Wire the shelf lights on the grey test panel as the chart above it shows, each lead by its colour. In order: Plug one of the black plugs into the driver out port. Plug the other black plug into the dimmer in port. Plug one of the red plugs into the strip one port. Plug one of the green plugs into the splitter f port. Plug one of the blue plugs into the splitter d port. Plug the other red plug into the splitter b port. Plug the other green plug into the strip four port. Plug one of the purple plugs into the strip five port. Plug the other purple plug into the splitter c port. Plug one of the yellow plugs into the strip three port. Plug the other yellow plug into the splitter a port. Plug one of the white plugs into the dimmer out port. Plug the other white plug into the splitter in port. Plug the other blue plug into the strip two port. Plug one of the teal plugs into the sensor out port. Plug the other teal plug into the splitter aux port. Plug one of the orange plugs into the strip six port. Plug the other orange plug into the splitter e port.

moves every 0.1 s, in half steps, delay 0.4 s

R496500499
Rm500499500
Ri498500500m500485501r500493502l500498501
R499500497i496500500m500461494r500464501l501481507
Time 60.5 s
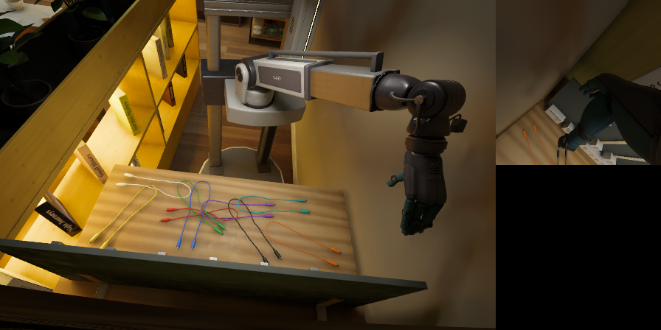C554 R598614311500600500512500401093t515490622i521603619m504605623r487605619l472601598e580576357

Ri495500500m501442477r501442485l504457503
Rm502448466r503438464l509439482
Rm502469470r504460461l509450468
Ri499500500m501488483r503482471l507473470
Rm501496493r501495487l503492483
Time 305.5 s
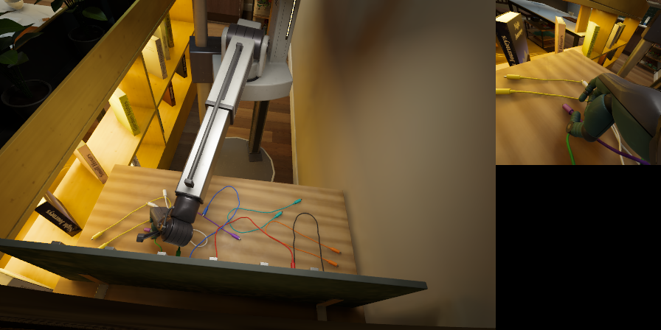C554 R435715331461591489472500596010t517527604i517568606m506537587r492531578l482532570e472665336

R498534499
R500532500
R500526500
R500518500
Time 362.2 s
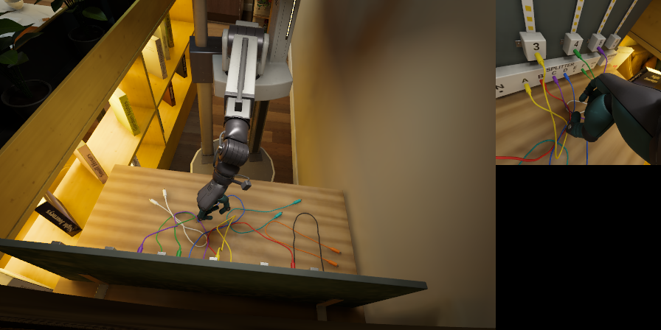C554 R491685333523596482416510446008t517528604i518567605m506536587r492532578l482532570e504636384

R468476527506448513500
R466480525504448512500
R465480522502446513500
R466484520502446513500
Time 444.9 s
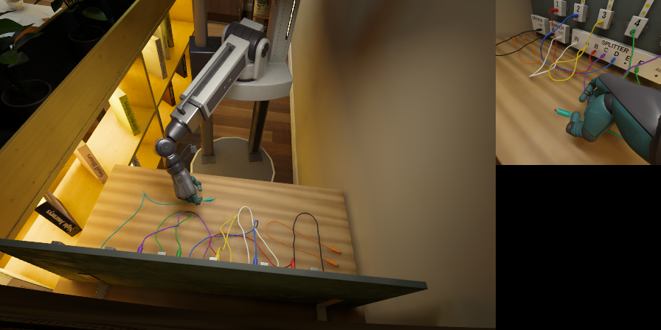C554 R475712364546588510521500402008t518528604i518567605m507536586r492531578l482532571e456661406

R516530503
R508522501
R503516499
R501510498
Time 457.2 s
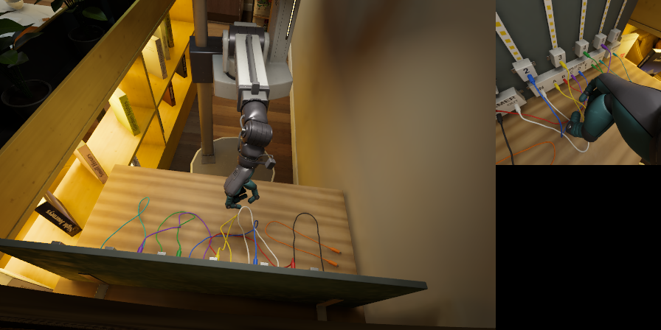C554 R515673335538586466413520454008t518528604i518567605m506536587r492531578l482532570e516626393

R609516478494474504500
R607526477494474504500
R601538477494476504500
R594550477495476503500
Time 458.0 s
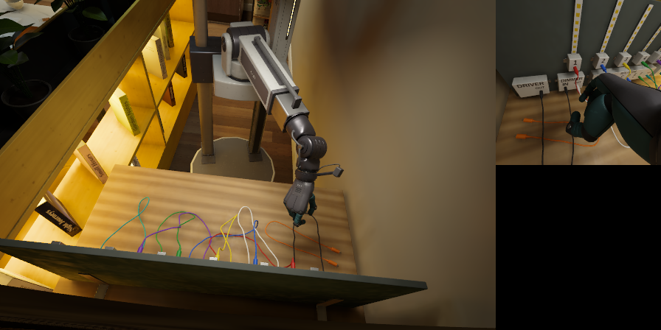C554 R566678327540588475437507422008t518528604i518567605m506536587r492531578l482532570e549631387

R563580483496486501500
R552574484497488501500
R541562486498492499500
R527546488498496499500
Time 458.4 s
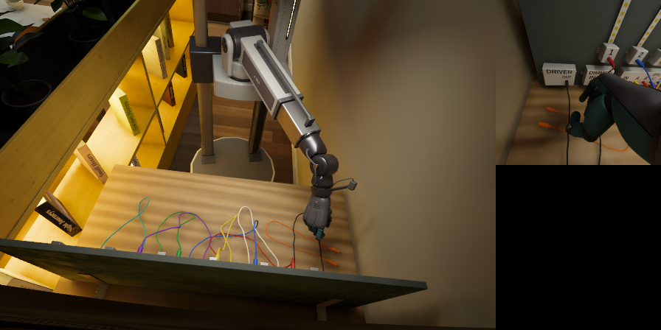C554 R584693324541588479450502413008t518528604i518567605m506536587r492531578l482532570e562645382

R515530492500498500500
R508518496
hold
hold
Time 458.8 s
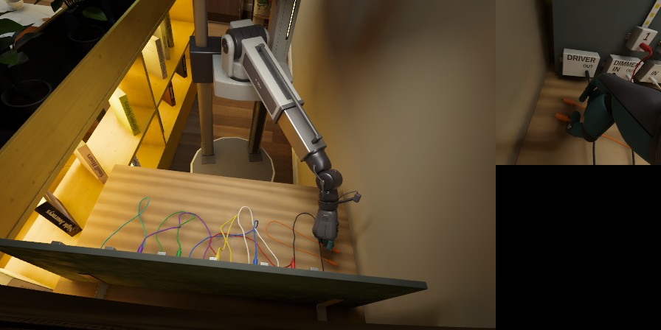C554 R596708321542588480457500410008t518528604i518567605m506536587r492531578l482532570e571659379

hold
hold
hold
R494500498
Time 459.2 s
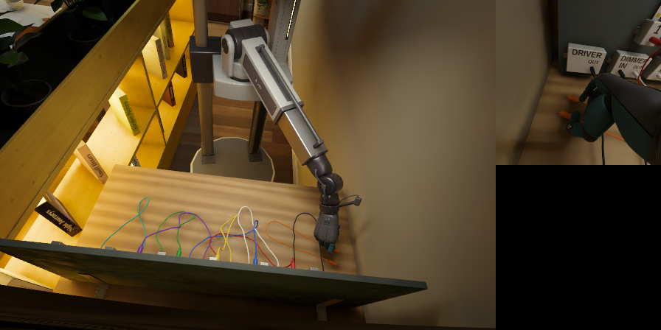C554 R598711320542588480457500410008t518528604i518567605m506536587r492531578l482532570e573663377

hold
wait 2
R504514495500496500500
R511530493500494500500
R515540492
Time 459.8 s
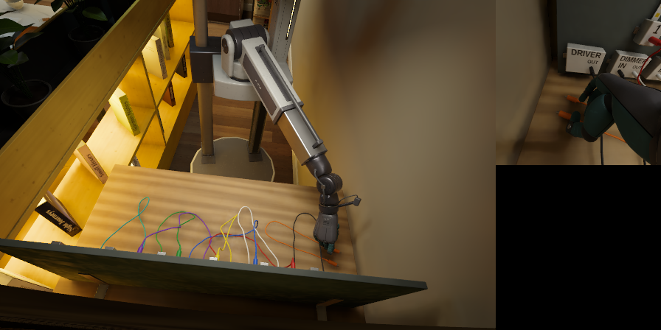C554 R597711320542588480457500410008t518528604i518567605m506536587r492531578l482532570e572663377

R516542491500498500500
R513538492
R511528493
R506522496
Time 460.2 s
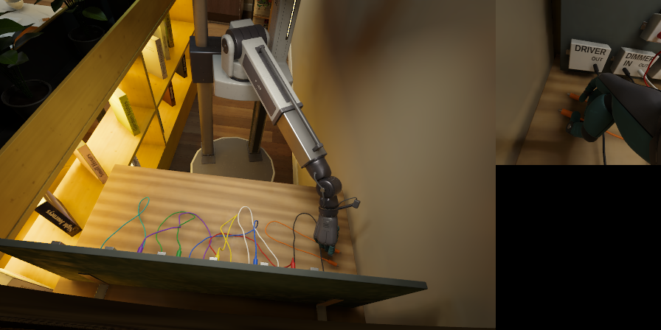C554 R599716319543588481460500409008t518528604i518567605m506536587r492531578l482532570e573665376

R501516498
R498508499
hold
hold
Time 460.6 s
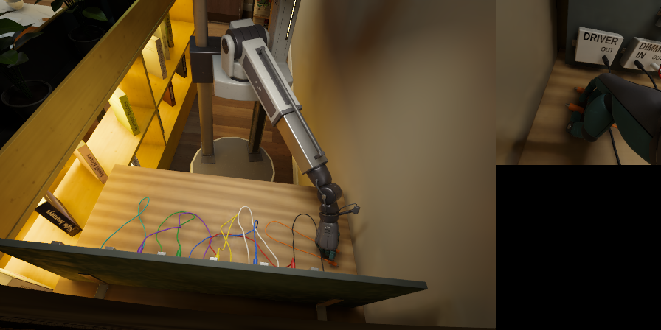C554 R602723318543588481460500408008t518528604i518567605m506536587r492531578l482532570e576673374

Rt499503500i500497500
Rt499505500i500496500
hold
Ri501496500
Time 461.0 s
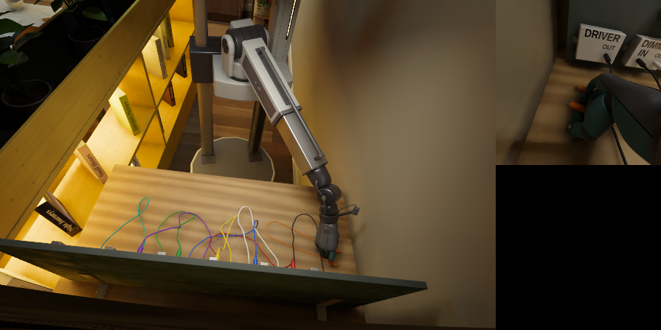C554 R602725317543588481460500408008t518528604i518567604m506536587r492531578l482532570e576674374

Rt500502500i501496500
Rt500502500i501496499
Rt499502500i500495499
Rt499503500i500495499
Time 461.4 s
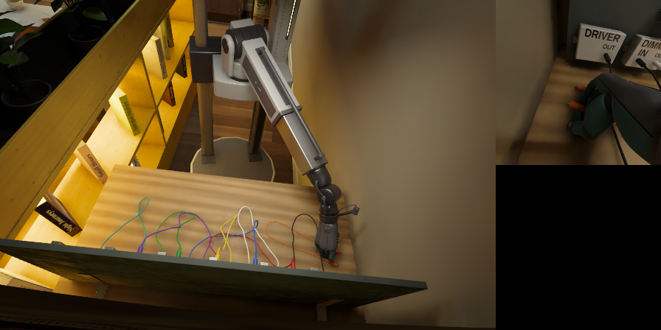C554 R602725318543589481460500408002t518532604i518563604m506536587r492531578l482532570e576674374

Rt500503499i501497498m500500499
Rt501511495i502490494m500499497r500499496l501500497
Rt502517490i504484488m500498496l501499496
Rt502518489i504483488m500498496r500499496l502499496
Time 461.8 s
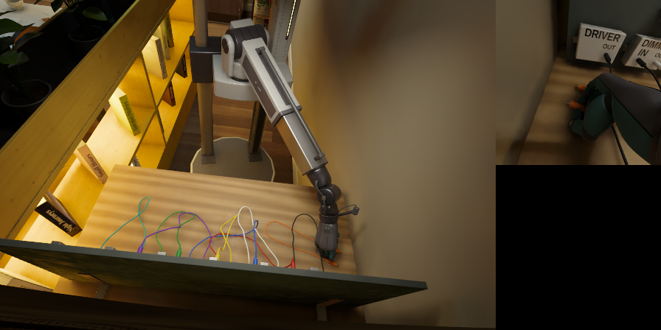C554 R602725318543589482460500408000t518534604i519559604m506536587r492531578l482532570e576674374

R499498497t502518489m500498496r500499496l501499496
R501488498t502519489m500498496r500499496l501499496
R503468499499500497500t502519488m500499496r500499496l501499496
R504446499499498496500t501517489i503486490m500499496r500499496l501500496
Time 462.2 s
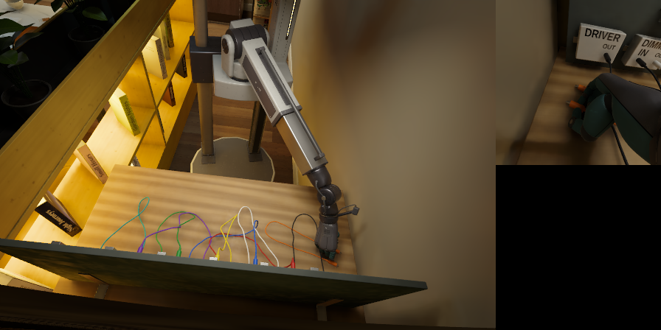C554 R602725318543589482460500408000t518535604i519557603m506535584r492531575l483532567e576674374

R502426501498494493500t501513492i502489493m500499496r500499496l501500496
R499410502494490485500t500509495i501492496m500499496r500499496l501500496
R497404503491486478500t501509494i501492496m500499496r500499496l500500497
R497404503491484472500t501509494m500499496r500499496
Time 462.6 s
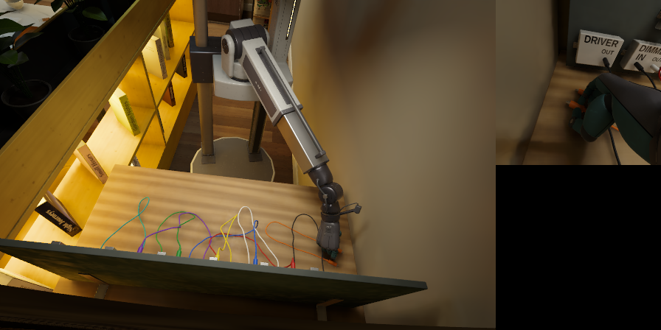C554 R603720318544588481461500408000t518536605i519556603m507533579r492530571l483530563e577671374

R495408503491484470500t501505496i501495497m500501498r499500497l500501501
R495412503493482470500i501495498m500501502r499501500l500500504
R494414504493482470500m500502505r499502503l500500506
R494414504493484470500t500504497m500501506r500501504l500500506
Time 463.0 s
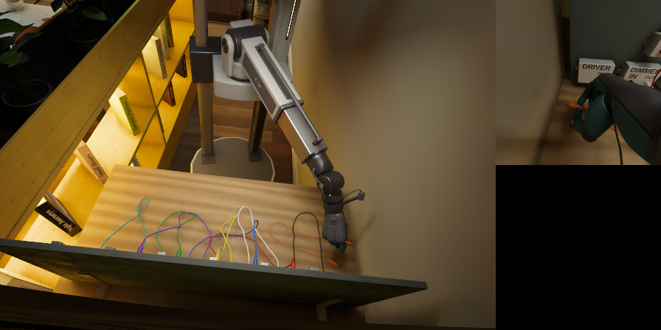C554 R603703318553583481467500406000t517536605i519557603m507532575r492528568l484530558e571658376

R492412504496486473500i501494497m500501505r500501503l500501505
R492402506497488478500m500501503r500500502l500501504
R491398508499490485500m500501502
R490396509
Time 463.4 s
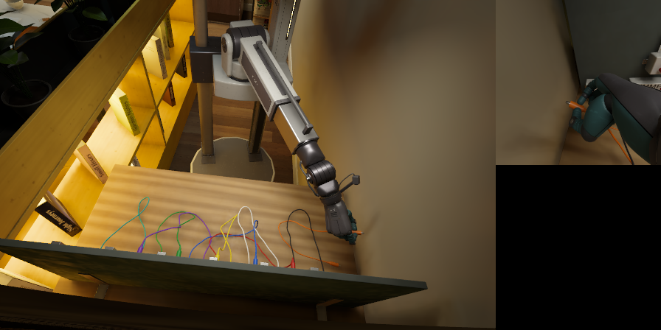C554 R603680320574566486481500402000t518536605i519557604m507533576r492529569l483531561e560647377

R489398509499498496500
R488398511
R489396509499498496500
R491396508500494494500
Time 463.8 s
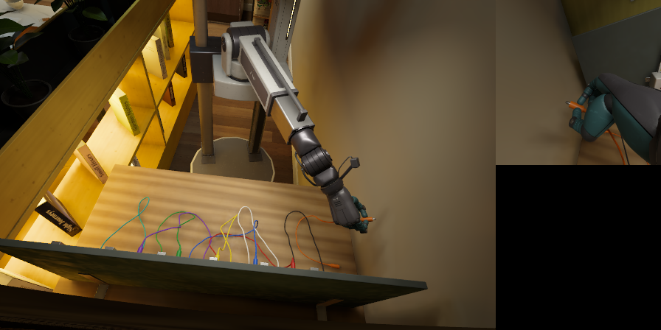C554 R603661321583555490488500401000t518536605i519557604m507534580r492530572l482531565e553635377

R494396506501492492500
R496394505500490487500
R498392506499488483500
R498394506499486483500
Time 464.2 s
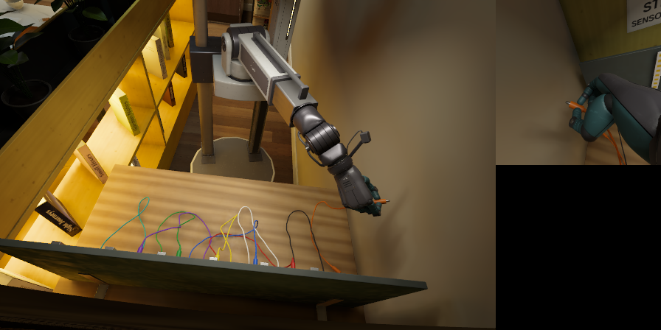C554 R600635324584553492490500400000t518536605i519557604m507534580r492530573l482531565e550616379

R498394506499486483500
R499394504499486483500
R489396507501488484500
R473402516500490487500
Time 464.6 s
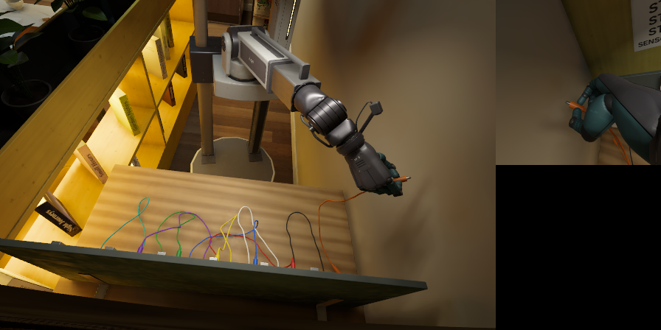C554 R600611326589545498498500400000t518536605i519557604m507534580r492530573l482531565e547600378

R456412525501492492500
R441422531500496494500
R431432536t500505497i502494496
R423438540
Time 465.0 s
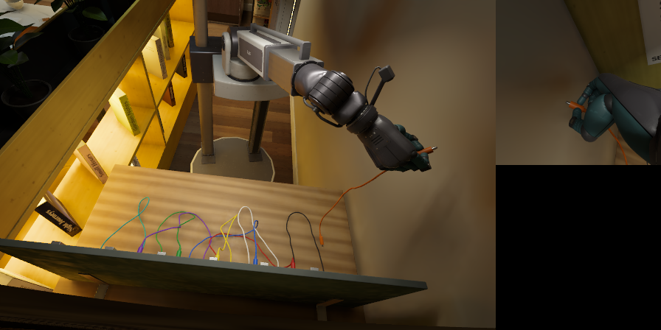C554 R599587329593535507507500400000t518536605i519557604m507534580r492530573l482531565e543584375

R421448541500498500500t500506497i501493495r500500499
R418462544500496500500t500507496i500492495m500500499r500500498l501500500
R414482547502494501500
R412502548501492503500t501510494i502492495m500500498r500500497l501500499
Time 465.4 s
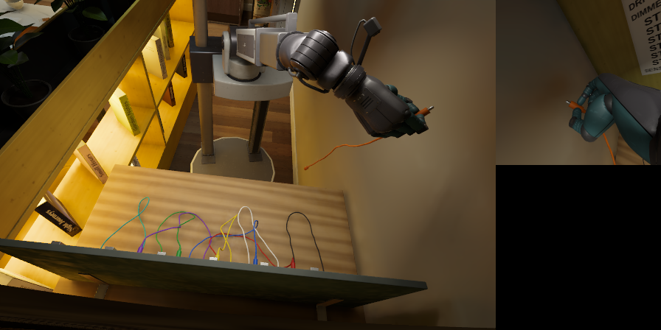C554 R586570336594532509510500400000t518536605i520556604m507534581r492530573l482531565e532571380

R411516550499490502500
R411522550499490502500t501511492i502491494m500499498r500500497l501500499
R409524550501490504500
R411524550501490504500t501513492i500490494m500499498r500500497l501500499
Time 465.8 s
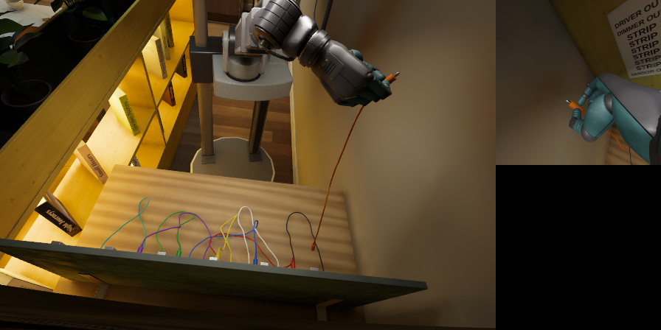C554 R568564347594533512513500401000t517535606i519556603m507534580r492530572l483531564e517564389

R409524545499490504500
R407528538501492503500t501510494i501493496m500500498r500500497l501500499
R404534527501494503500t502511494i501492495
R430528514m500500498r499500497l501500499
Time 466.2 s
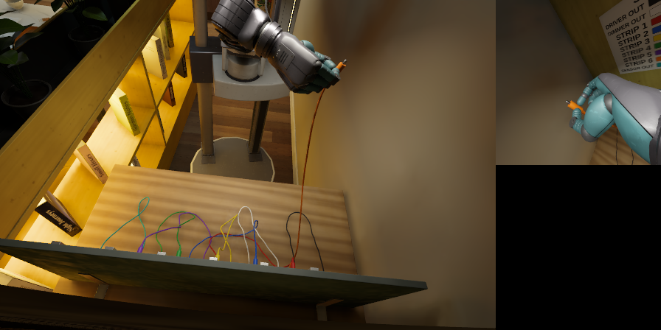C554 R548568359592535518519500402000t518540603i520552600m507533578r492530570l483531563e500567397

R470514502t502512492i502490493
Rt502513492m500500498r499500497
Rt502512492i502490493m500499496r500500496l500500498
R499500497500500500500t501506496i501495496m500499496l500500496
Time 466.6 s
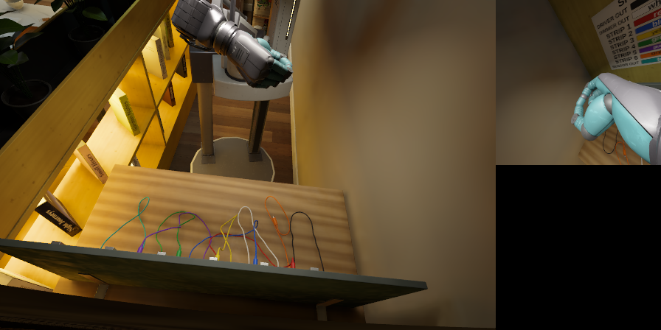C554 R529574368591536522523500403000t517542603i521551601m507533576r492530569l483531561e483572404

Rt501501499i501500499m500499496r500500496
Rt500499500i500501500m500500498l501500499
Rm500501502r499500500l501500503
Rm500501505r500500503l501500505
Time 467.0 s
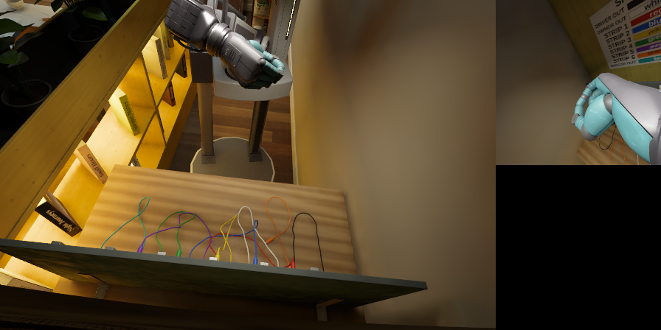C554 R527574368590536522524500403000t517542603i520551601m507533573r492529566l483531559e480573404

Rm500501506r500500504l501500505
Rm500500505r500500503l501500505
Ri500501500m500500503l501500502
Rt500496501i499505502m500501505r499500503l500501505
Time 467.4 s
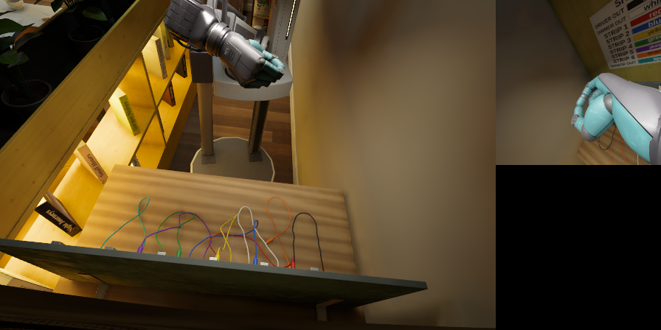C554 R527574368591536522524500403000t517540603i520552601m507533571r492529565l483531558e480573404

Rt500491501i498512503m499503508r499501507l500501505
Rt501488500i498514503m499503509
Rt501491500i498511502r500502506
Rr500501503l500501502
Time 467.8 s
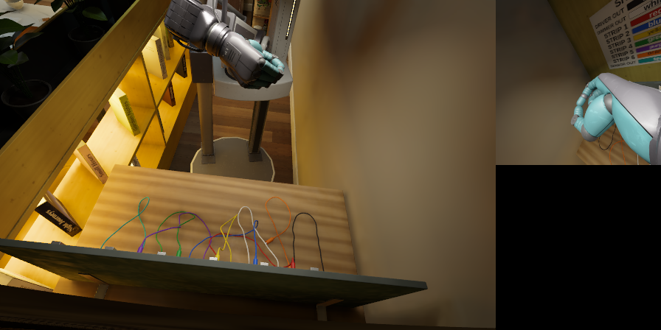C554 R527574368591536522524500403000t517540603i520553601m507533577r492529569l483530562e480573404

Rl500501504
hold
R497500495
R488498492500502500500
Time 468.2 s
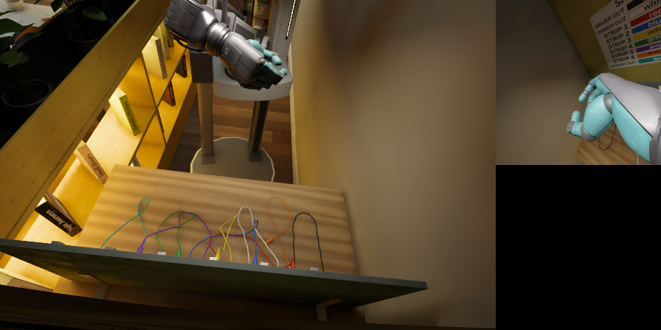C554 R527574368591536522524500403007t518529604i518567605m506536586r491531577l483531566e480573404

R481504481501508504500
R481518464499520508500
R488536447500532513500
R502554437502542518500
R514566435502546520500
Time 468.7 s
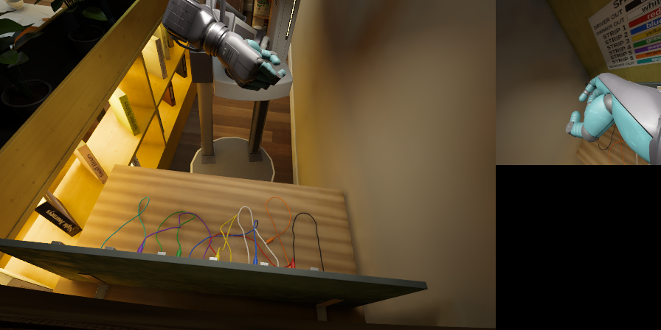C554 R525574367591537521522500403009t518528604i518568605m506536587r491531579l482532570e479573404

R519568439504548520500
R520570441506548519500
R520570446506548519500
R521570450507548517500
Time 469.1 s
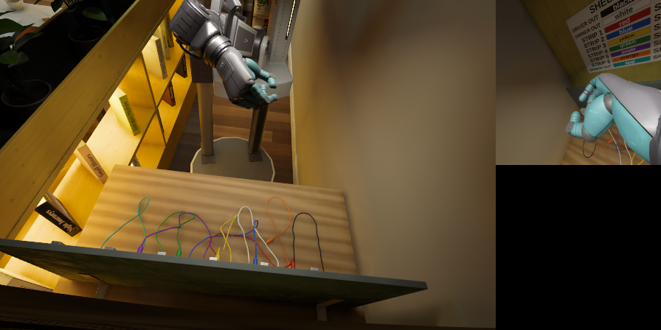C554 R524584355589546499497502400009t518528604i518568605m506536587r491531579l482532570e483575404

R522572455508546515500
R522570461508546515500
R520570467508546513500
R520572473509544511500
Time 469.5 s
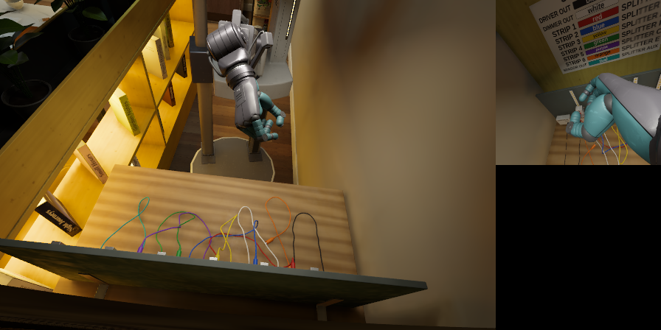C554 R528599342577558472463504407009t518528604i518568605m506536587r491531579l482532570e498583405

R518574477509544510500
R520576479509546510500
R520576484509546510500
R519578487508546507500
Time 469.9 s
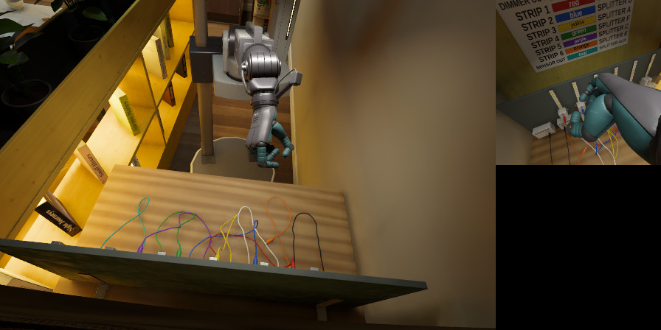C554 R531615333558567453434505425009t518528604i518568605m506536587r491531579l482532570e515591403

R518580491509546505500
R517582493511546506500
R518582496511546506500
R518584498509546503500
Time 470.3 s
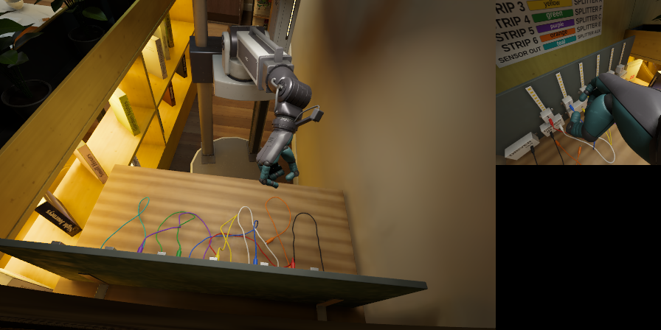C554 R535632329536573442413504451009t518528604i518568605m506536587r491531579l482532570e532602398

R517586499510546501500
R517588499510546501500
R518588502511546499500
R518590504511546499500
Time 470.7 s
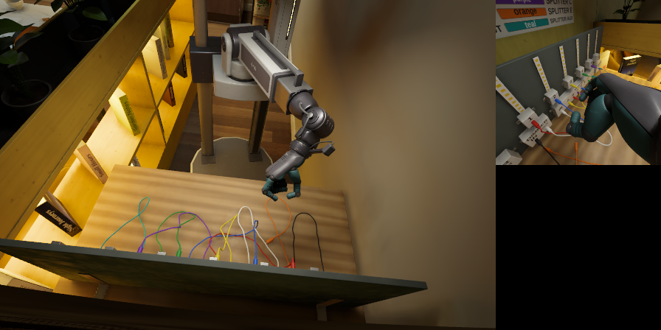C554 R538650328512578439401503485009t518528604i518568605m506536587r491531579l482532570e548614390

R518592504511546499500
R516592503511546498500
R516592503509546497500
R514592503509544497500
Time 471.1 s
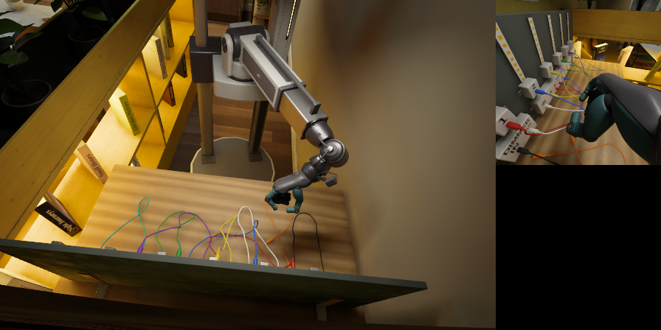C554 R542670329490582444402502520009t518528604i518568605m506536587r491531579l482532570e562628379

R510590501508542494500
R507584498506536496500
R501572496506526496500
R497554495505518497500
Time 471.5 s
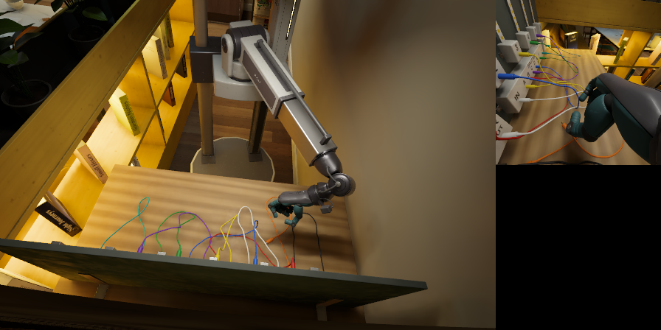C554 R545691331473585456415501553009t518528604i518568605m506536587r491531579l482532570e572645365

R496534494503510499500
R495518496
R496508499501500498500
hold
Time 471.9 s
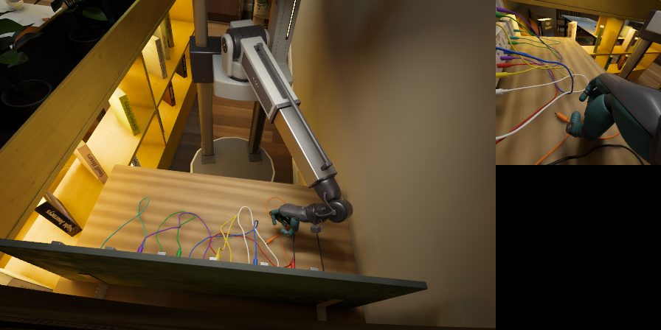C554 R546708331466588467430500572009t518528604i518568605m506536587r491531579l482532570e574660353

hold
R489514488
R481530481
R480538478500502500500
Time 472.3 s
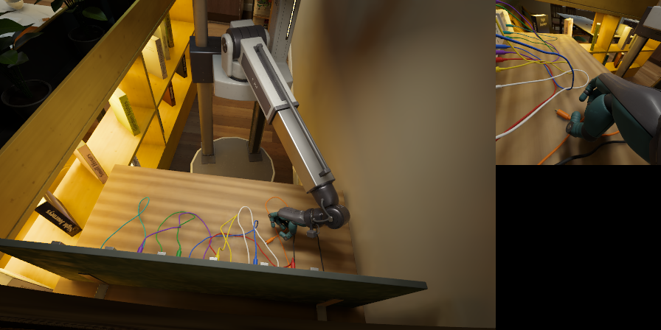C554 R546712330465588468432500574009t518528604i518568605m506536587r491531579l482532570e574664350

R481540481
R484538484
R487530489
R491522495
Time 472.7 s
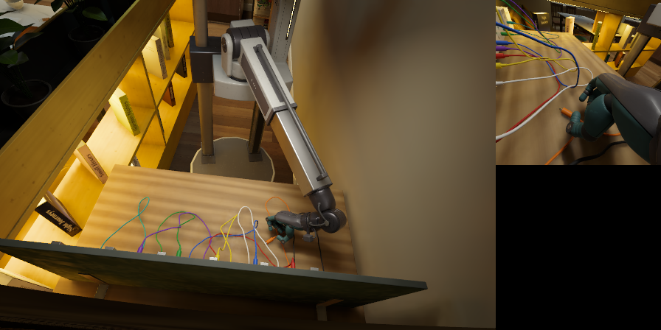C554 R543716328465588469433500574009t518528604i518568605m506536587r491531579l482532570e572667348

R494516498
R498508499
R499508497t500503499i500499500r500500499
Rt500506498i501496499m500499496r500499496l500500498
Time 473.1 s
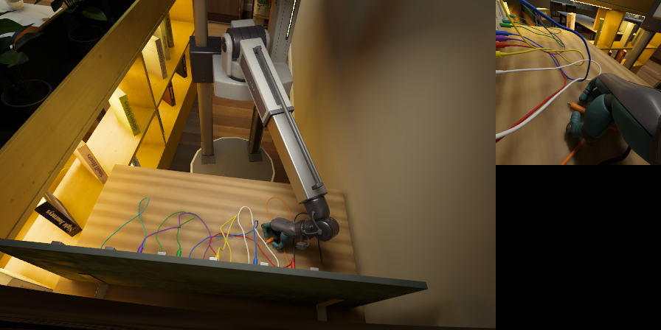C554 R540724325465588469433500574009t518528604i518568605m506536587r491531579l482532570e570674344

Rt500510497i501492497m501498496l501499496
Rt500509497i501491497m501498496r500499496
Rm500498496r500499496l502499496
Rt499502501i500499501m500498496r500499496l502500496
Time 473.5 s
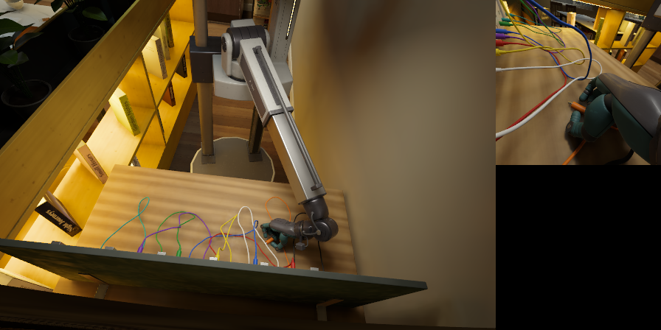C554 R540725325465588469433500574008t518529603i518567604m506536587r491531578l482532570e569676344

Rt499505500i500496500m500499496r500499496l501500496
Rt500511496i502490496m500499496r500499496l500499497
Rt501515492i503486492m500499496r500499496l500500497
Rm500499496r500499496l500500497
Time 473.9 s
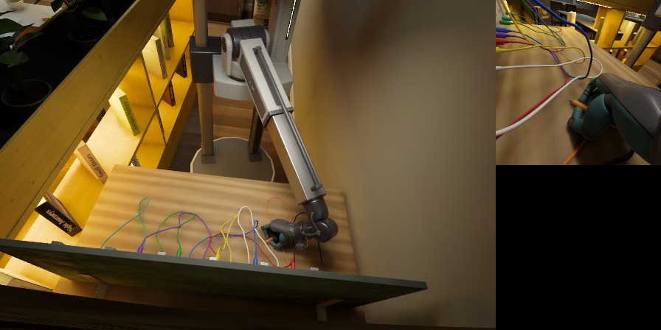C554 R540725325465588469433500574000t519536601i519560601m507534582r491530575l483531565e569676344

R501502503t501517491i503485491m500499496r500499496
R506500506500498500500m500500496r500500496l500500498
R514492513500496500500r500500496
R525480525500494500500m500500497
